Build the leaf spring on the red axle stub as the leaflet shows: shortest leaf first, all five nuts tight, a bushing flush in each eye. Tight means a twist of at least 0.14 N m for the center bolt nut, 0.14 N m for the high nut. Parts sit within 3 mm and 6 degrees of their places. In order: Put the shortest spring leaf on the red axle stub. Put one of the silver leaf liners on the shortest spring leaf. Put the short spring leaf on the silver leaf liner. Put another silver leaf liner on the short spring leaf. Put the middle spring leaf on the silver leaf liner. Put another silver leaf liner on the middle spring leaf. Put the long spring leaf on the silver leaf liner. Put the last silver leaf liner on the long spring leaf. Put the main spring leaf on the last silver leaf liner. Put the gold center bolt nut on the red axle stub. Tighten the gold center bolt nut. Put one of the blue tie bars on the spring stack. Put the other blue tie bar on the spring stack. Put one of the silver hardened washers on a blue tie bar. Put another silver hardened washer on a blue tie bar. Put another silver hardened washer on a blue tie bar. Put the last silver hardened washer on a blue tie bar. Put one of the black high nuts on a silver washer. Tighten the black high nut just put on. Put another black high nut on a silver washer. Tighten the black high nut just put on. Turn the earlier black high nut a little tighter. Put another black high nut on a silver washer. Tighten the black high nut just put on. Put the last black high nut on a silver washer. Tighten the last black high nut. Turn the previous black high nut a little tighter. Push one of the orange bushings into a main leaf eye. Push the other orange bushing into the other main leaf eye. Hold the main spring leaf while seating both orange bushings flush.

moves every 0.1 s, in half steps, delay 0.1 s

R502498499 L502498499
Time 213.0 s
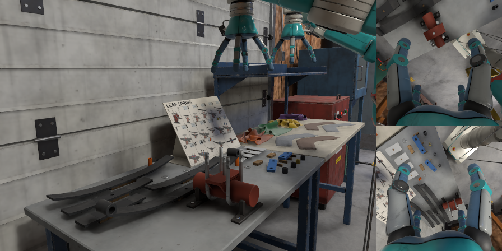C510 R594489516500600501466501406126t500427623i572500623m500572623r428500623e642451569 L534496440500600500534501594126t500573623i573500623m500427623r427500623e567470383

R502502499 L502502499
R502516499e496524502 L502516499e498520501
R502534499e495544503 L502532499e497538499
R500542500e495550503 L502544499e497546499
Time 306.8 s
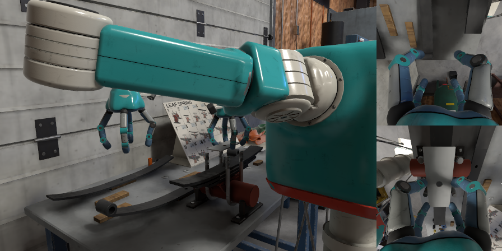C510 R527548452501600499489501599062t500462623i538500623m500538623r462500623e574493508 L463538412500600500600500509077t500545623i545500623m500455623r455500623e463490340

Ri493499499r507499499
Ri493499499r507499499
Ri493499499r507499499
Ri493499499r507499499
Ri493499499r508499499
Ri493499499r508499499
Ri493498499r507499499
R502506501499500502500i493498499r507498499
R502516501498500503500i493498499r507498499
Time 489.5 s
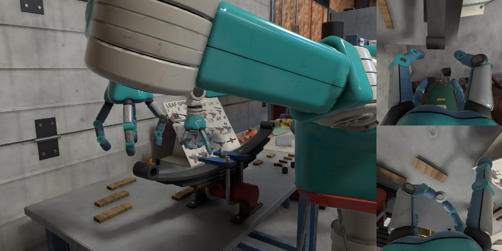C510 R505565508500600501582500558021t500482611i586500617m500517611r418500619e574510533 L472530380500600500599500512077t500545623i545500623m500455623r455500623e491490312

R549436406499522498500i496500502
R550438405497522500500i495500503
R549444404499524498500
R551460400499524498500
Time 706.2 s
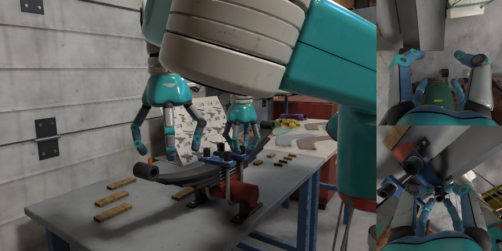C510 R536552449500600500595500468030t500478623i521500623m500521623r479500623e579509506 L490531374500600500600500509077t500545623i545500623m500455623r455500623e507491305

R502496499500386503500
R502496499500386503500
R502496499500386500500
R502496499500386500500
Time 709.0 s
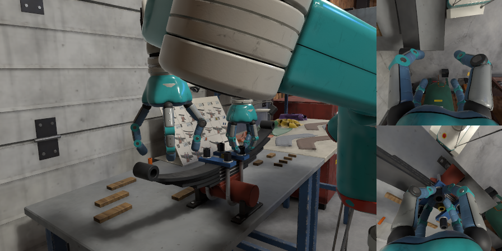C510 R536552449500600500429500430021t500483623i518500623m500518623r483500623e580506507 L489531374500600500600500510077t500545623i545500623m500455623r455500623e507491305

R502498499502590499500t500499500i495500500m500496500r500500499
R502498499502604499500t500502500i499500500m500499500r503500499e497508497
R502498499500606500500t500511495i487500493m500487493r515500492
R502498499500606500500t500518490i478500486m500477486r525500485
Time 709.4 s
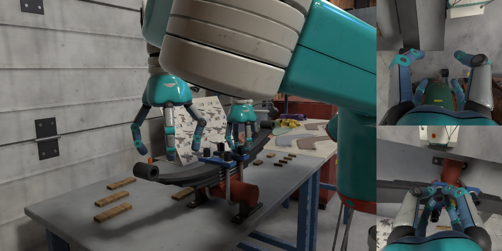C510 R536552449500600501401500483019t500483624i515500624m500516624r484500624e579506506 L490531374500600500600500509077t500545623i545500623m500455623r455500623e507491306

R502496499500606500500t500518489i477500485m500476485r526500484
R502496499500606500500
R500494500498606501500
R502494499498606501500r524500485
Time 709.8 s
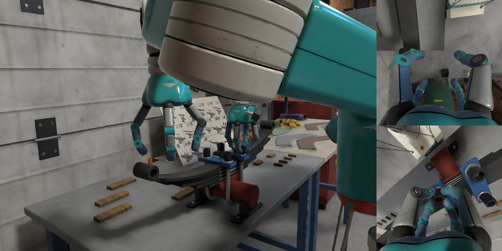C510 R536552449500600501419500559016t500486623i513500622m500515623r487500623e579507506 L489531374500600500600500510077t500545623i545500623m500455623r455500623e507491306

R502494499500606500500
R502494499499606498500e499508496
R502494499499606498500
R502496499500606500500
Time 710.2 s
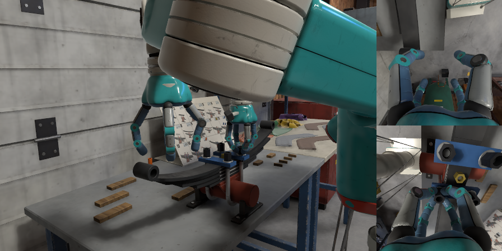C510 R536552449500600500487500599016t500486623i513500622m500515623r487500623e580507506 L489531374500600500600500510077t500545623i545500623m500455623r455500623e507491305

R502494499500606500500
R502494499500606500500
R502494499500602500500
R502494499500582500500
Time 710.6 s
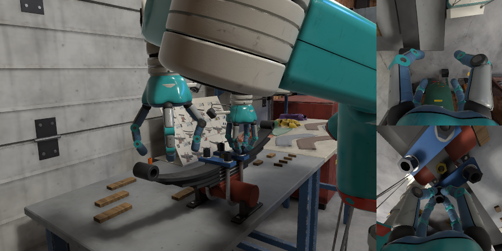C510 R535552449500600500563500578016t500486623i513500622m500515623r487500623e580508506 L489531374500600500600500509077t500545623i545500623m500455623r455500623e507490305

R502494499500562500500
R502494499500552500500
R502494499500550500500
R502494499500550500500
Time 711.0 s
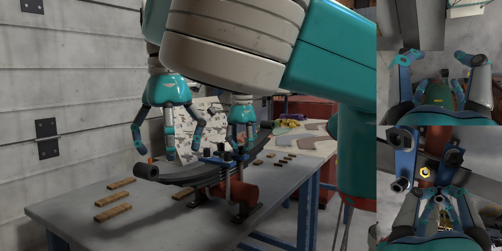C510 R535552449500600500593500535016t500486623i513500622m500515623r487500623e580508506 L489531374500600500600500509077t500545623i545500623m500455623r455500623e507490305

R502494499500550500500t500519488i475500483m499474482r527500482
R502494499500550500500t500521486i473500480m499471479r530500479
R502494499500550500500t500523485i470500477m499469477r532500476
R502494499500550500500m499469477
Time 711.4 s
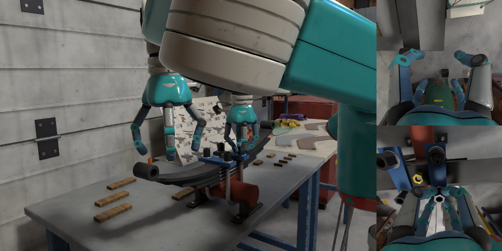C510 R535552449500600500600500498015t500486623i513500622m500515622r487500623e580509506 L489531374500600500600500510077t500545623i545500623m500455623r455500623e507490305

R502494499500548500500m499470477
R502494499500536500500m499470477
R502494499499524498500
R502494499499518498500
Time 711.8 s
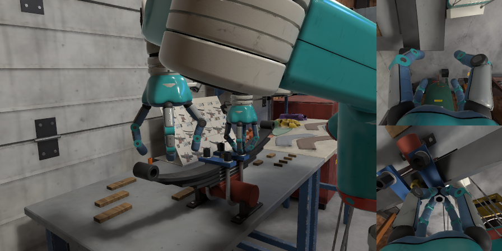C510 R535552449499600500593501464014t500487623i513500622m500514622r487500623e580509506 L489531374500600500600500510077t500545623i545500623m500455623r455500623e507490305

R502498499500500500500
hold
hold
hold
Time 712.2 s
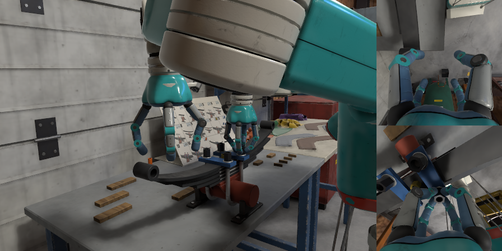C510 R535552449500600500593500462014t500486623i513500622m500514622r487500623e580509506 L490531374500600500600500510077t500545623i545500623m500455623r455500623e507490305

hold
R502496499500510500500
R502496499500520500500
R502496499500522500500
R502496499500518500500
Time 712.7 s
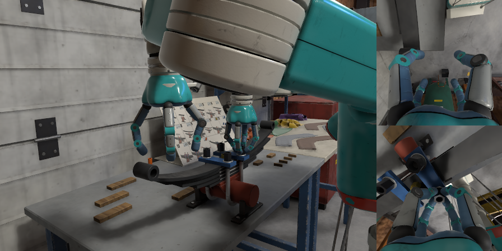C510 R535552449500600500589500454014t500487622i513500622m500514622r487500623e580509506 L489531374500600500600500510077t500545623i545500623m500455623r455500623e507490305

R502496499500510500500
Rm499470478
hold
hold
R502496499500518500500
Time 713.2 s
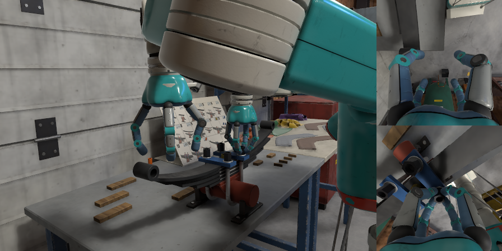C510 R535552449499600500586500449014t500487622i513500622m500514622r487500623e580509506 L489531374500600500600500510077t500545623i545500623m500455623r455500623e507490305

R502496499500532500500
R502496499500532500500
R502496499500526500500
R502496499500516500500
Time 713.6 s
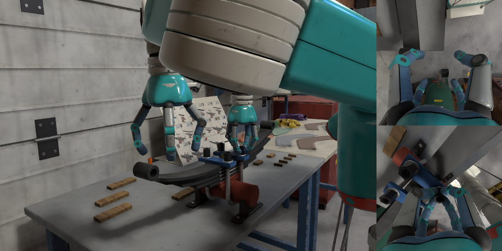C510 R535552449499600500576500435014t500487622i513500622m500514622r487500623e580509506 L489531374500600500600500510077t500545623i545500623m500455623r455500623e507490305

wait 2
Rt500517490i476500484m499476485r525500484
Rt500506497i491500496m500491496r509500496
Rt500499500i501500500m500501500r499500500
Rt500498500i502500500m500502500r498500500
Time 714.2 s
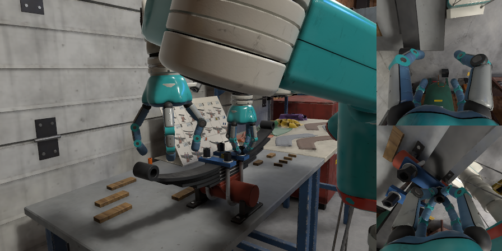C510 R535552449499600500572501431015t500486623i514500622m500514622r486500623e580509506 L489531374500600500600500510077t500545623i545500623m500455623r455500623e507490305

Rt500497500i502500500m500503500r497500500
Rt500497500i503500500m500504500r497500500
Rt500494500i506500500m500506501r493500500
Rm500504501
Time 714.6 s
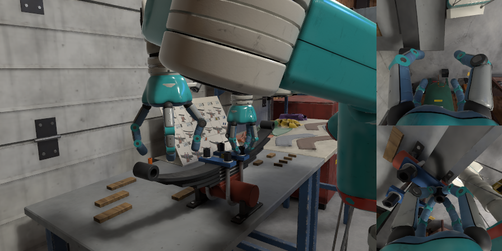C510 R535552449499600500572500430021t500483623i517500623m500518622r483500623e580509506 L489531374500600500600500510077t500545623i545500623m500455623r455500623e507490305

Rr496500500
Rm500502500
R502494499500496500500t500499500
R502478499500472500500m500501500
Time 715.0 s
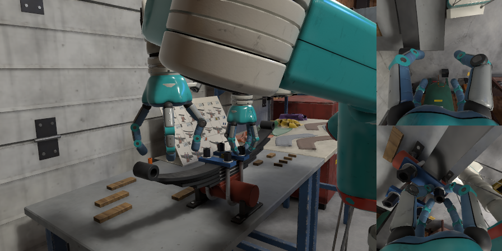C510 R536552449499600500572500430030t500478623i522500623m500522623r478500623e580509506 L489531374500600500600500510077t500545623i545500623m500455623r455500623e507490305

R498464501500446500500
R489468512501424502500
R477480522501410502500
R469490528500406500500
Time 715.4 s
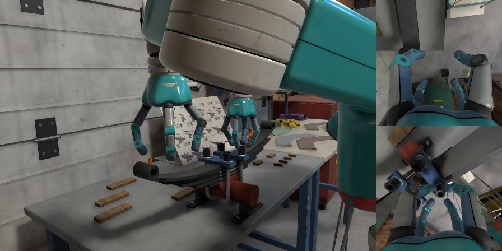C510 R534547450499600500592501461032t500477623i522500623m500523623r478500623e580506506 L490531374500600500600500510077t500545623i545500623m500455623r455500623e507490305

R464494529500404500500
R463496530501402502500
R466500528501402502500
R475512520500406503500
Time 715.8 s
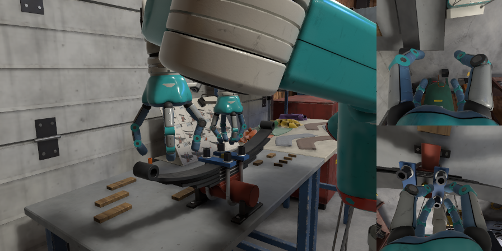C510 R526546457500600500595500533032t500477623i522500623m500523623r478500623e579504506 L489531374500600500600500510077t500545623i545500623m500455623r455500623e507490305

R486522511500412503500
R495524507501432502500
R500518500501456502500
R502508499500478500500
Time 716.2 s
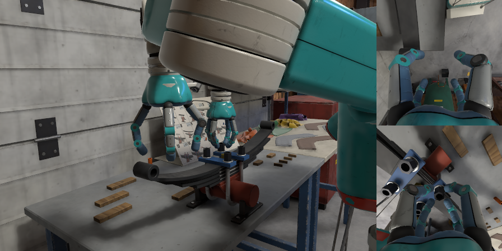C510 R522551460500600500557500582032t500477623i522500623m500523623r478500623e579505505 L489531374500600500600500510077t500545623i545500623m500455623r455500623e507490305

hold
hold
R502496499
Rt500504500i496500500m500496500r505500500
R502496499501502502500t500505500m500495500r506500500
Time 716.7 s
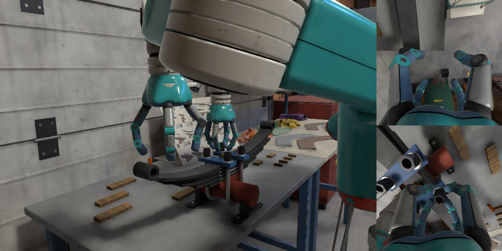C510 R522552460500600500549500587032t500477623i522500623m500523623r478500623e579506505 L489531374500600500600500510077t500545623i545500623m500455623r455500623e507490305

R502496499501506502500i495500500m500495500
R502496499500514500500t500505500i495500500m500495500r506500500
R502496499500526500500t500505500i495500500m500495500r506500500
R502496499500546500500t500505500i495500500m500495500r506500500e499508498
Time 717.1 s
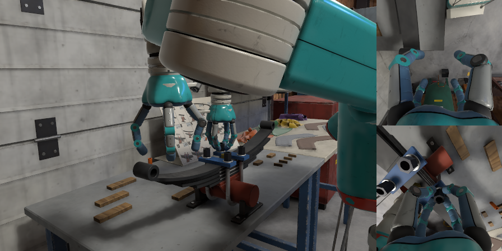C510 R522552460500600500556500583020t500484623i517500623m500517623r484500624e579506505 L489531374500600500600500510077t500545623i545500623m500455623r455500623e507490305

R502496499500564500500t500499500i497500500m500494500r501500499
R500498500499572498500t500505497i491500496m500492496r511500495
R500498500499572498500t500514492i478500487m500480488r524500485
R502496499500564500500t500522486i469500477m500471477r535500474
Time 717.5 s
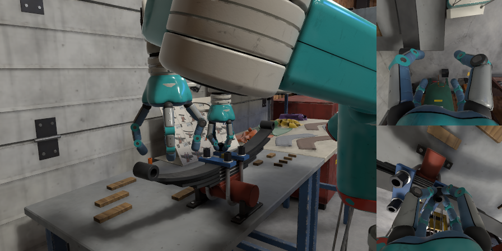C510 R522552460500600500588500548015t500485623i515500623m500514624r484500624e579507505 L490531374500600500600500509077t500545623i545500623m500455623r455500623e507490305

R502494499500556500500t500523485i469500476m500469476r535500472 L502498499
R502494499500552500500
R502494499500550500500t500517490i476500484m500477484r528500481
R502494499500550500500t500518489i475500483m500475483r529500480
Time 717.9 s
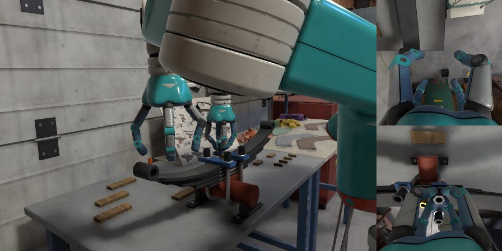C510 R522553460500600500600500507013t500486622i513500622m500513623r486500623e579508505 L489531374500600500600500510077t500545623i545500623m500455623r455500623e507490305

R502494499500550500500t500520487i472500480m500472480r532500477
R502494499500550500500t500522485i470500477m500470476r534500473
R502494499500550500500
R502494499500550500500
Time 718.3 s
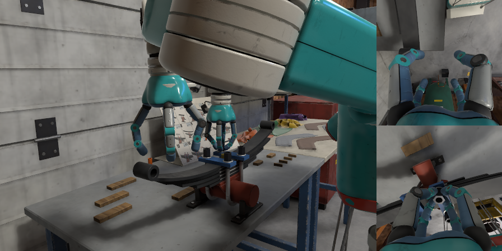C510 R523553460500600500595500469013t500486622i513500622m500513622r486500623e579508505 L489531374500600500600500510077t500545623i545500623m500455623r455500623e507490305

R502494499500548500500t500522486m499470477e497506497
R502494499500536500500
R502498499500498500500
hold
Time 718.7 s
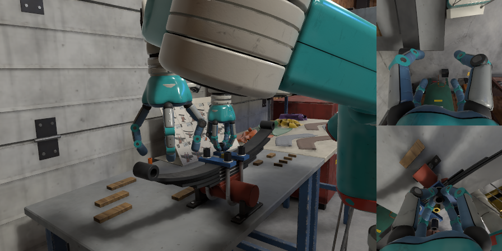C510 R523553460500600500583500444013t500487622i513500622m500513622r486500623e579509505 L489531374500600500600500510077t500545623i545500623m500455623r455500623e507491305

R502496499 L502498499
hold
hold
R502496499500510500500t500520487i471499479m499471479r533499476
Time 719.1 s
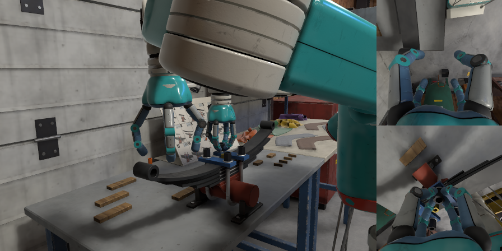C510 R523553460500600500586500449013t500487622i513500622m500513622r486500623e579509505 L489532374500600500600500510077t500545623i545500623m500455623r455500623e507491305

R502496499500520500500t500515491i478499486m499478486r526499483
R502496499500522500500t500516491i477499485m499477485r527499482
R502496499500518500500t500519489i474499482m499474482r530499479
R502496499500510500500t500521487i471499479m499471478r533499475
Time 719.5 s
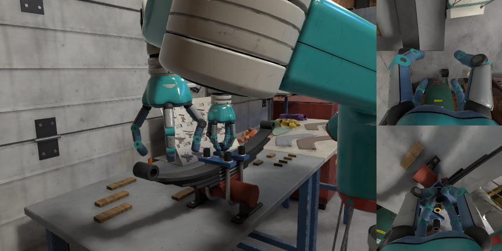C510 R523553460500600500579500438014t500486622i513500622m500513623r486500623e579509505 L490532374500600500600500509077t500545623i545500623m500455623r455500623e507491305

Rt500522485i470499477m499470476r534499473
Ri470499478m499470477r534499474
Ri470499478m499470477r534499474
Rt500517490i476499484m499476484r527499482
Rt500506497i491500496m500491496r510500495
Rt500499500i501500500m500501500r499500500
Rt500498500i502500500m500502500r498500500
Rt500497500i503500500m500503500r497500500
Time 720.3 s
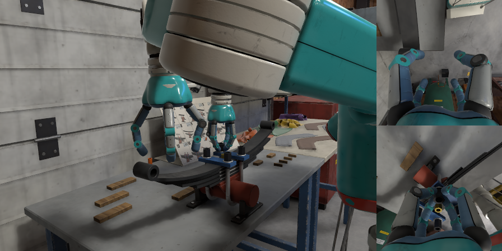C510 R523553460500600500577500436018t500484623i516500623m500515623r484500624e579509505 L490531374500600500600500510077t500545623i545500623m500455623r455500623e507491305

Rt500496500i503500500m500503500r497500500
Rt500495500i505500500m500506500r494500500
Rm500505500
Rr497500499
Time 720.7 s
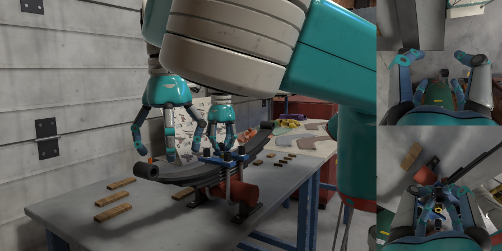C510 R523553460500600500577500436028t500479623i520500623m500520623r479500624e579509505 L490532374500600500600500510077t500545623i545500623m500455623r455500623e507491305

hold
R502494499
R501472502i501500500
R505446509500504500500
R515430540500512500500e518456529
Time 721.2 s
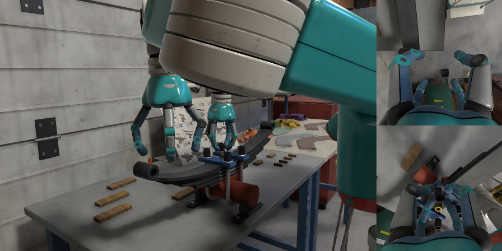C510 R523549460500600500577500436030t500478623i521500623m500522623r478500623e579506506 L489532374500600500600500510077t500545623i545500623m500455623r455500623e507491305

R526432572500520500500e537446552
R533470597500524500500e552472566
R538514609500522500500
R539536613502522499500
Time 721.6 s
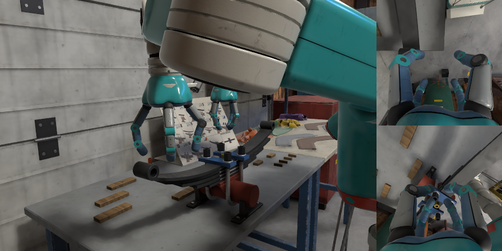C510 R527539474499600500568500426030t500478623i522500623m500522623r478500623e586499515 L490532374500600500600500509077t500545623i545500623m500455623r455500623e507490305

R539538613502522499500
R540540612500522500500
R537538612500522500500
R537538612502522499500
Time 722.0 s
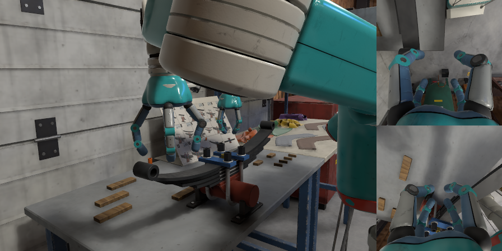C510 R535548500499600500554500416030t500478623i522500623m500522623r478500623e602504529 L490531374500600500600500509077t500545623i545500623m500455623r455500623e507491305

R539540613502522499500
R537540612500522500500
R537542605500522500500
R529552580501516502500
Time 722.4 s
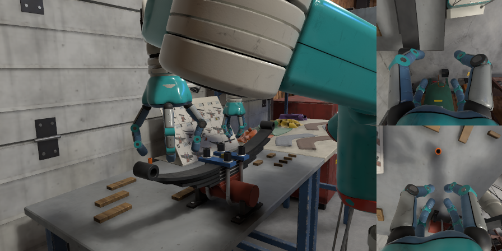C510 R543558525500600500539500408030t500478623i522500623m500522623r478500623e615508537 L490531374500600500600500510077t500545623i545500623m500455623r455500623e507491305

R519560552503510500500
R509550524
R502532506
R502514499500500500500
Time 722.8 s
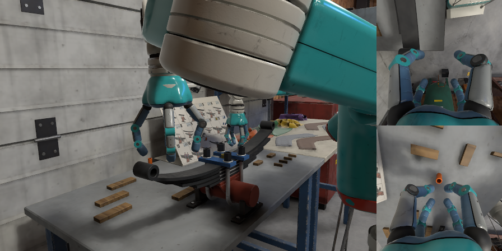C510 R547570538500600500531500405030t500478623i522500623m500522623r478500623e620513538 L490531374500600500600500510077t500545623i545500623m500455623r455500623e507491305

R500500497
hold
hold
R502496499
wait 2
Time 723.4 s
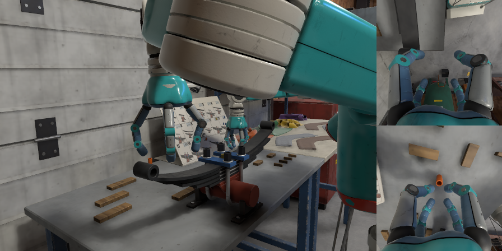C510 R547573538500600500531500405030t500478623i522500623m500522623r478500623e620514538 L490531374500600500600500510077t500545623i545500623m500455623r455500623e507491305

R504512505
R508530509
R506540508
R504540505
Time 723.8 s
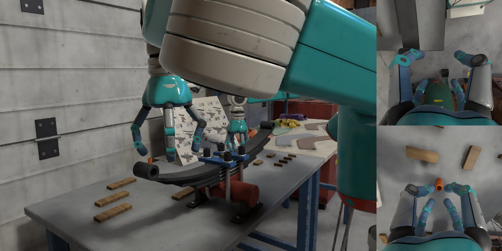C510 R548577539500600500531500405030t500478623i522500623m500522623r478500623e620516538 L490531374500600500600500510077t500545623i545500623m500455623r455500623e507491305

R501530502
R502518499
R502508499
hold
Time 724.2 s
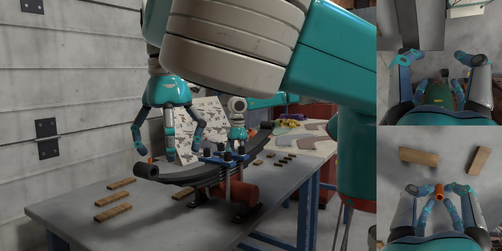C510 R548584540500600500531500405030t500478623i522500623m500522623r478500623e620520538 L490531374500600500600500510077t500545623i545500623m500455623r455500623e507491305

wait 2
Rt500504500i496500500m500495500r504500500
hold
Ri496500500m500495500r504500500
Rt500504500i495500500m500495500r504500500
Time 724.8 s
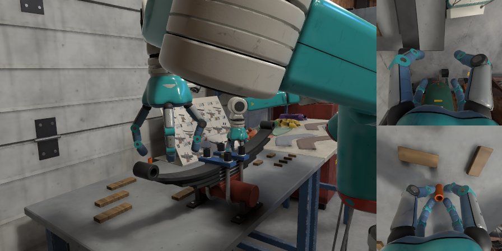C510 R548584540500600500531500405024t500481623i519500623m500519623r481500623e620520537 L490531374500600500600500510077t500545623i545500623m500455623r455500623e507491305

Rm500495500r504500500
Rt500504500i495500500m500495500r504500500
Rt500504500i495500500m500495500r505500500
Rt500500501i495500500m500499499r505500500
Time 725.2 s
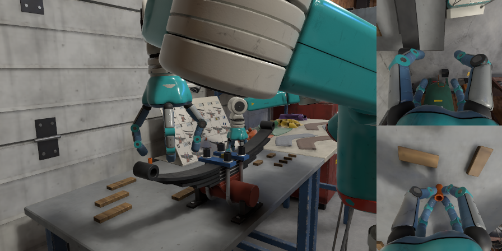C510 R548584540500600500531500405016t500485623i515500623m500514623r485500623e620520537 L490531374500600500600500510077t500545623i545500623m500455623r455500623e507491305

Rt500501499i498500499m500496498r502500499
Rt500505497i493500496m500491495r507500496
Rt500508495i488500493m500487493r511500493
Rt500509496i487500493m500486493r513500493
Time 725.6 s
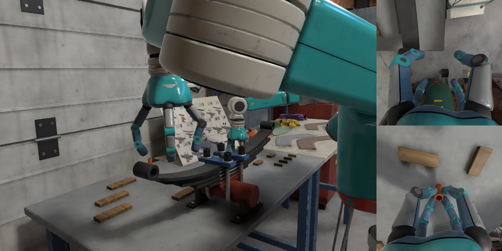C510 R548584540500600500531500405014t500486623i513500623m500513623r486500623e620520538 L490531374500600500600500510077t500545623i545500623m500455623r455500623e507491305

hold
R501486494r512500494
R498468488
R494446471500498500500
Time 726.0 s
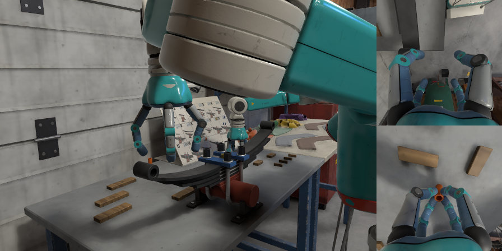C510 R548584539500600500531500405012t500487623i513500623m500512623r487500622e620520538 L490532374500600500600500510077t500545623i545500623m500455623r455500623e507491305

R487428446500494500500
R483416429500492500500
R481412420500492500500
R481412417500494500500
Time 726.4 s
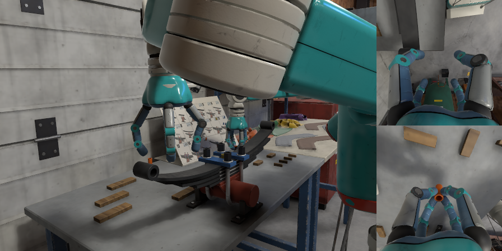C510 R545569529500600501534501406012t500487623i513500623m500512623r487500622e618514538 L490531374500600500600500510077t500545623i545500623m500455623r455500623e507491305

R482412419499494498500
R482410421497492500500
R481410420498492501500
R481412420500492500500
